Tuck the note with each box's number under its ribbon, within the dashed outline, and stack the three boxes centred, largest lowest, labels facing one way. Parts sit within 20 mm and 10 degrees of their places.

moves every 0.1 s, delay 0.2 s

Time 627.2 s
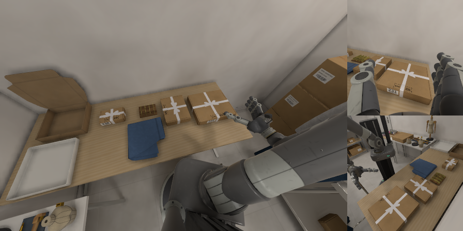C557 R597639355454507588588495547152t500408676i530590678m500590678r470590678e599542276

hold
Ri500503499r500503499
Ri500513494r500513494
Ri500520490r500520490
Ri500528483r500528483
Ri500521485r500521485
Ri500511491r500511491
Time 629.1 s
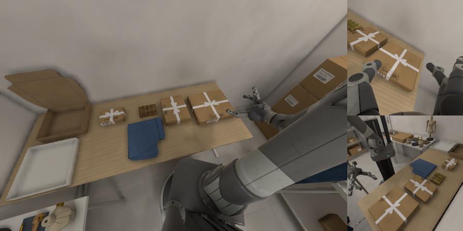C557 R601643367460546579575466557117t500426676i530625657m500566678r470625657e582533279

R504508520491488473500t500508499m500488500
R505509523492485474500t500509500m500488500
R506509526492483475500t500509500m500488500
R506510528492481478500t500510500m500488500
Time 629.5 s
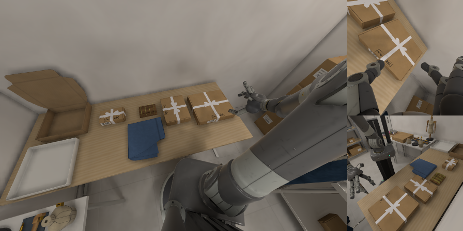C557 R603647374472570565545450574093t500434676i530625657m500551678r470625657e572529280

R506511529493479480500t500510500m500488500
R507512530492477483500t500510500m500488500
R507512530491476486500t500509500m500488500
R507512530490475489500t500511500m500488500
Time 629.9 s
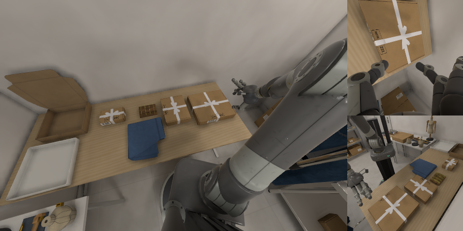C557 R606652387479585549502451587069t500445676i530625657m500537678r470625657e571532290

R507512529488474491500t500512500m500488500
R506511527487475494500t500512500m500488500
R505510525487478497500t500512500m500495500
R505508522488480498500t500513500m500495500
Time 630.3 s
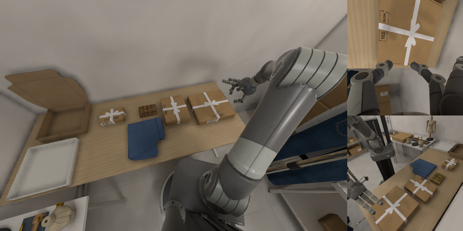C557 R609657399478595524460469586042t500457676i530625657m500523678r470625657e575544307

R504507519489483499500t500513500m500496500
R503506517489485500500t500513500
R502505514491487500500t500513500
R502504511493490501500t500504499i500499500m500494498r500499500
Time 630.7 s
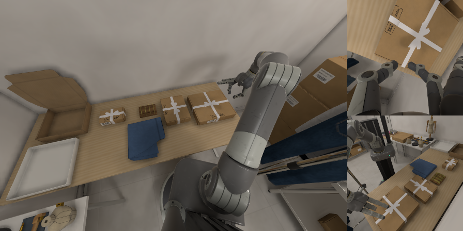C557 R611661408477597499435485575022t500471676i530625657m500516678r470625657e579563324

R501502507495494501500t500502500i500500499m500500499r500500499
R501502504497497500500t500503499i500500499m500497499r500500499
R500500502t500509497i500496503m500491496r500496503
Rt500513495m500484493
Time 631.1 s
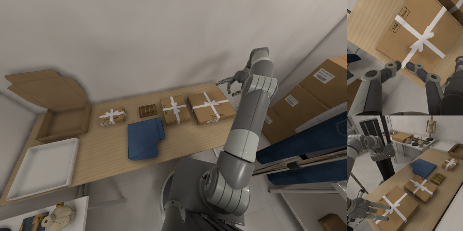C557 R611662412477596486426492567011t500478676i530624657m500513677r470624657e582581334

Rt500499501i500502499m500504502r500502499
Rt500498502i500503498m500510504r500503498
Ri500503498r500503498
B500500503
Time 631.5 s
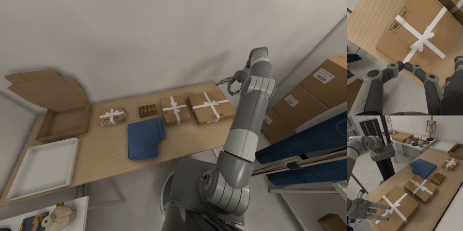C557 R611662412478596486426492566001t500484674i530623658m500508676r470623658e582583335

B501500511
B502500522
R498500501499499500500 B504500532
B505500540
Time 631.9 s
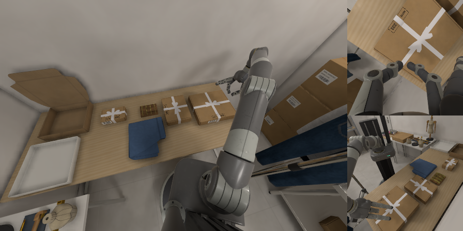C556 R611662412477596486426492566009t500483676i530625657m500515678r470625657e583583334

R499501501500500500500 B505500548
B505500556
B507500563
B508500569
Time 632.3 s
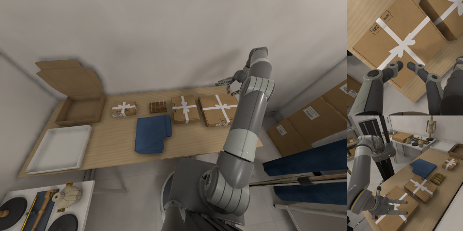C557 R611663412477596485425492566009t500483676i530625657m500515678r470625657e584584334

R499500501 B508501573
B508501576
B508501577
R500500500 B508501578
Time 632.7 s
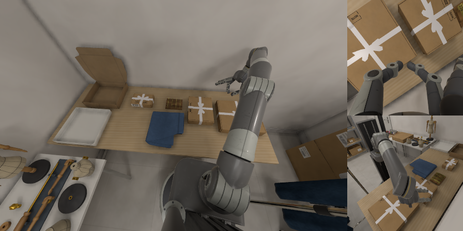C557 R611662412477596485425492566009t500483676i530625657m500515678r470625657e585584333

B508501577
B508501575
B508501572
B507501568
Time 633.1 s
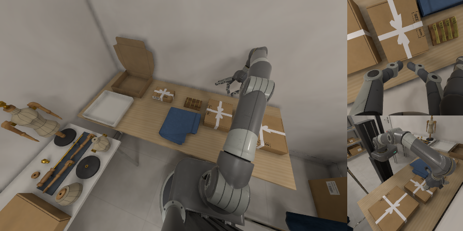C557 R611662412477596485425492566009t500483676i530625657m500515678r470625657e585584333

B507501562
B506501555
R501500499 B505500547
R501500499 B504500539
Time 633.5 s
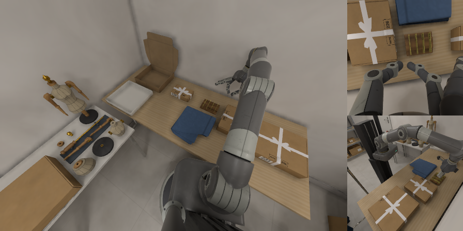C557 R611662412477596485425493566009t500483676i530625657m500515678r470625657e584584334

B503500531
R501500500 B502500521
B501500511
R502500499
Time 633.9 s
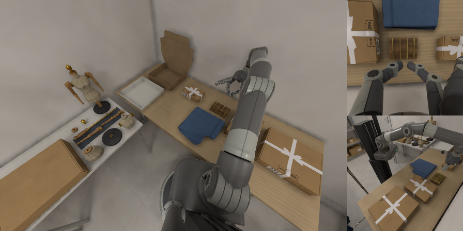C557 R611662412478596485425493566009t500483676i530625657m500515678r470625657e583584335

hold
hold
hold
R498506502
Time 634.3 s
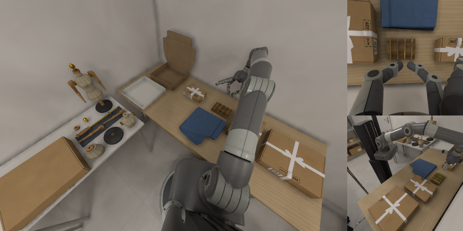C557 R611662412477596486425492566009t500483676i530625657m500515678r470625657e582584335

R496515505500499500500
R496526505
R497534503
R499538501
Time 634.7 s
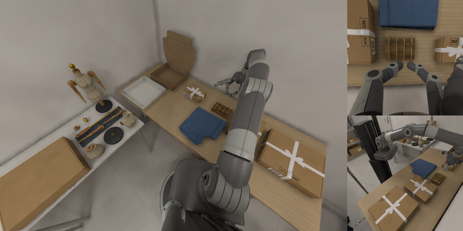C557 R610667413477596485425492565009t500483676i530625657m500515678r470625657e582586336

R499537501
R499531501
R500523501
R501513501
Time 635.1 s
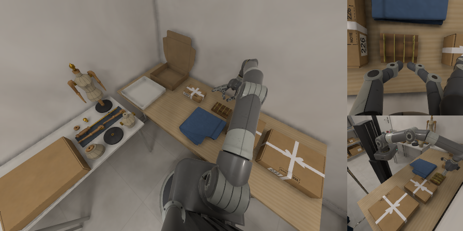C557 R610684414477596485425493565009t500483676i530625657m500515678r470625657e583594338

R500507500
R500502500
hold
hold
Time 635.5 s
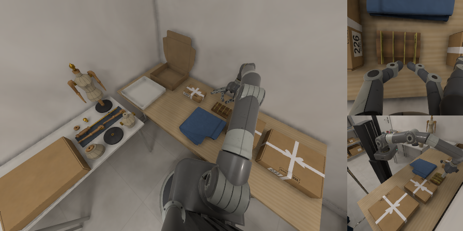C557 R610689414477596485425492565009t500483676i530625657m500515678r470625657e583597339

hold
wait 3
R500507500
R499514500
R499517500
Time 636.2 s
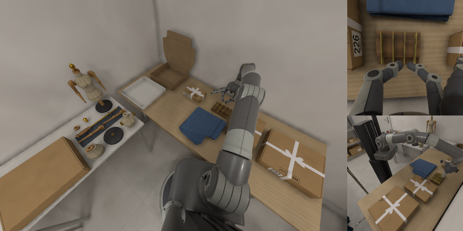C557 R610689414478596485425492565009t500483676i530625657m500515678r470625657e583597339

R500515500
R500513500
R500511500
R500507500
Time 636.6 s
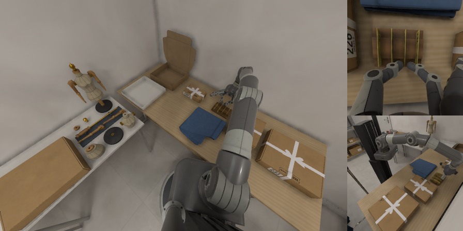C557 R610696414477596485425492565009t500483676i530625657m500515678r470625657e584601339

R500502500
hold
Rt500504500m500496500
Rt500505500m500495500
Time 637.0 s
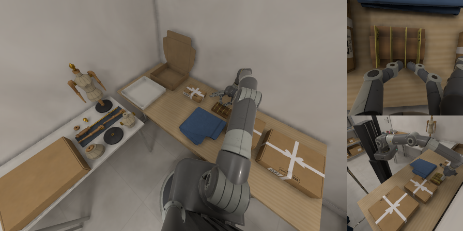C557 R610699414477596485425492565009t500483676i530625657m500515678r470625657e584603340

Rt500505500
Rt500505500m500495500
Rt500501500m500499500
R500496500t500503499i500498501m500495498r500498501
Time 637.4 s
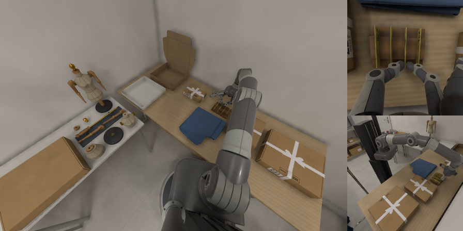C557 R610699414477596485425492565000t500487676i530625657m500511678r470625657e584603340

R500492500t500505498i500494505m500491496r500494505
R500489500i500493506r500493506
R500486499t500506498i500492506r500492506
R500479500i500492506m500492497r500492506
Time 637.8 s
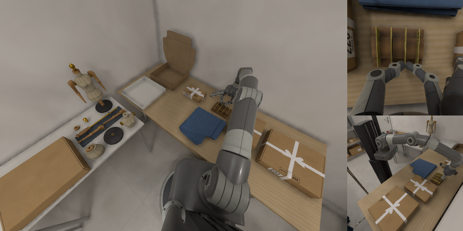C557 R610696414477596485425492565000t500488676i530621660m500509678r470621660e584602340

R500473500i500492506r500492506
R500476500i500492505r500492505
R500482500i500492505r500492505
R500491500i500492505m500491496r500492505
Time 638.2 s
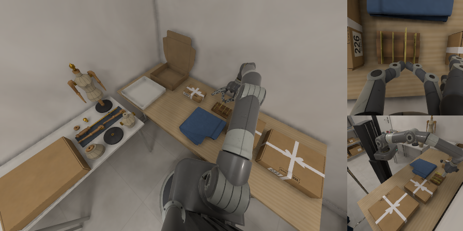C557 R610687414478596486425492565000t500489676i530611667m500509678r470611667e583596339

R500497500i500492505r500492505
Ri500492504r500492504
hold
R499498500
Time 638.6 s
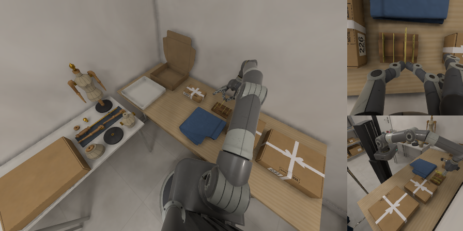C557 R610683414478596485425492565000t500489676i530601674m500509678r470601674e583594338

R494487501502504497500i500497501r500497501
R488475503504510494500
R482467504506514493500
R479467505508517492500
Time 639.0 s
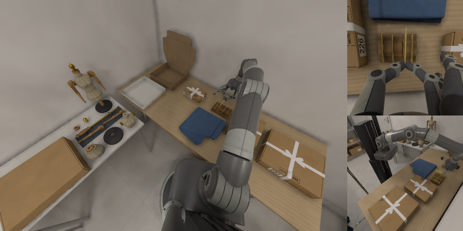C557 R607680415480597488428493569000t500489676i530596676m500509678r470596676e581590337

R475469507509521492500
R471472508509524492500
R469480508509526494500
R466487509508527497500e462474488
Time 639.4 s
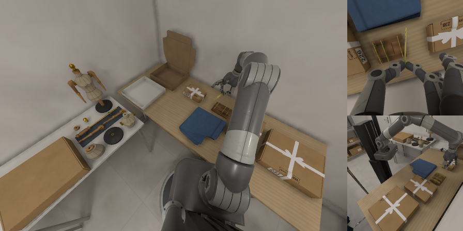C556 R598666418490599505450491586000t500489676i530595676m500509678r470595676e570566330

R466493509506528499500
R464497509504529500500
R464502508501529502500
R464504509499529503500
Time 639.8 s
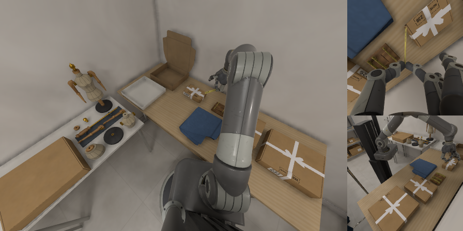C557 R583661422500598517489483598000t500489676i530595676m500509678r470595676e554554325

R465508509497528503500
R466511508496527503500
R469513506496524502500
R473514505496521501500
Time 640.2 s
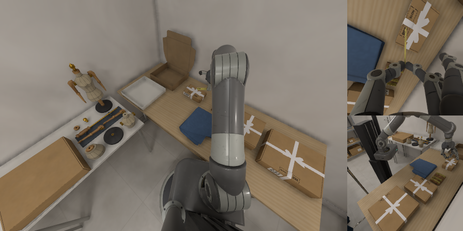C557 R567663426503599515533485593000t500489676i530595676m500509678r470595676e541556328

R480513504496516500500
R486510503497511500500
R492506502499507500500
R496503500500503500500
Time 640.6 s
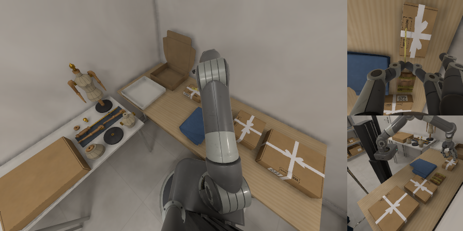C557 R557669428505600507559491580000t500489676i530595676m500509678r470595676e532564333

R499502500500501501500
R500501500
R501500500500500500500
hold
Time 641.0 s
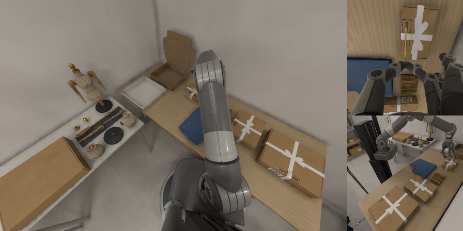C557 R555670428505600506563492577000t500489676i530595676m500509678r470595676e531567334

hold
R500500500
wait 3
R502509495
R504518490
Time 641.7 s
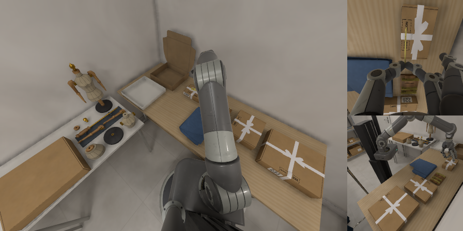C557 R555670428505600506563492577000t500489676i530595676m500509678r470595676e531567334

R507519488
R508517489
R509516491
R509516492
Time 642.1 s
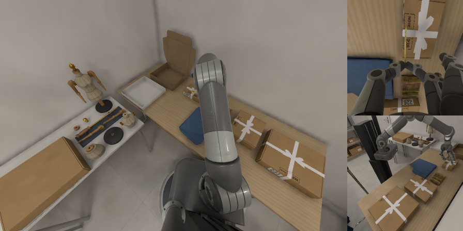C557 R557676425505600506563492577000t500489676i530595676m500509678r470595676e531566334

R508516493
R507517494
R506517496
R505515497t500504498m500494498
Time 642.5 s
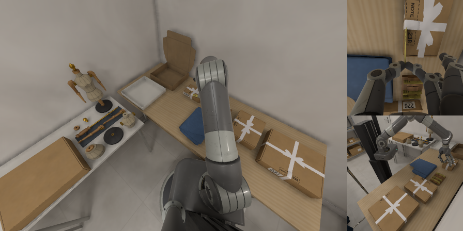C557 R560684421505600506563492577000t500489676i530595676m500509678r470595676e532567334

R503509499t500501499m500498499
R501503501t500499500m500501500
R501500502t500498500m500502500
R502500502t500497500m500503500
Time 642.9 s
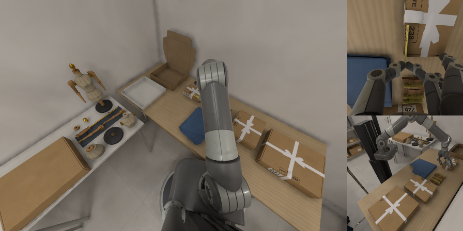C557 R563690420505600506563492577000t500489676i530595676m500510678r470595676e533569336

R503499503t500495500m500504500
R504499504t500493500i500514493m500506500r500514493
R504498503499500501500i500520489r500520489
R503497500498500502500i500522486r500522486
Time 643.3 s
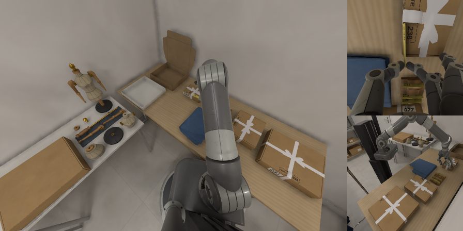C557 R563690421505600506563492577004t500486676i530595676m500513678r470595676e534570336

R502497497497500502500i500515489r500515489
R501497496497500502500i500510492r500510492
R502498495497500502500i500506495r500506495
R502497495497500503500i500504497r500504497
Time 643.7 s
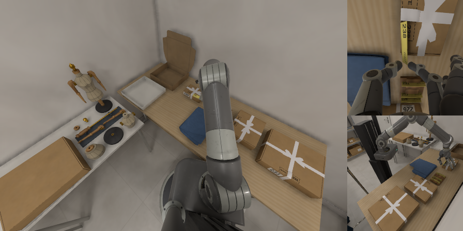C557 R564689421503600503563496577014t500480676i530618663m500517678r470618663e536571337

R502497495497501503500
R501498495497500503500i500501499r500501499
R501498495497500503500
R501498495497500502500
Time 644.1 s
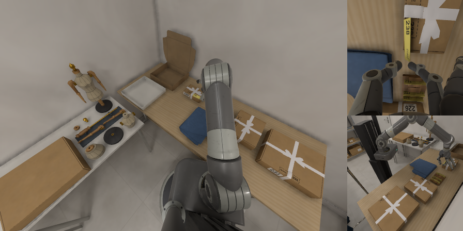C557 R565688419499600499564502577014t500480676i530625657m500518678r470625657e539571337

R501499497498500501500
hold
hold
hold
